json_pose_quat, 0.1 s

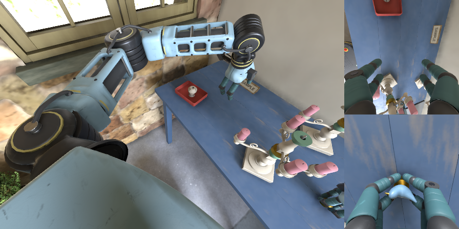R 493 -403 818, 0 0 -100, -90 43 0, 2, tips 20 -9 129, 19 9 130, -19 11 130, -19 -11 130. L 573 90 1066, 35 -10 -93, 89 -27 37, 80, tips 18 48 131, 19 -48 131, -19 -49 131, -19 48 131. Base. Camera 112 44 1421, 46 36 -81, 61 -79 0
{"right": {"position": [0.493, -0.403, 0.818], "rotation": [0.001, 0.535, -0.845, 0.001], "gripper": 0.002, "thumb": [0.020, -0.009, 0.129], "index": [0.019, 0.009, 0.130], "middle": [-0.019, 0.011, 0.130], "ring": [-0.019, -0.011, 0.130]}, "left": {"position": [0.573, 0.090, 1.066], "rotation": [0.149, 0.787, 0.587, 0.113], "gripper": 0.080, "thumb": [0.018, 0.048, 0.131], "index": [0.019, -0.048, 0.131], "middle": [-0.019, -0.049, 0.131], "ring": [-0.019, 0.048, 0.131]}, "base": [0.000, 0.000, 0.000]}

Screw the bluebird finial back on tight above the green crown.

{"right": {"position": [0.493, -0.403, 0.821], "gripper": 0.000, "thumb": [0.019, -0.002, 0.127], "index": [0.019, -0.002, 0.125], "middle": [-0.019, -0.001, 0.125], "ring": [-0.019, 0.002, 0.125]}, "left": {"gripper": 0.081, "thumb": [0.018, 0.049, 0.131], "index": [0.019, -0.049, 0.131]}}
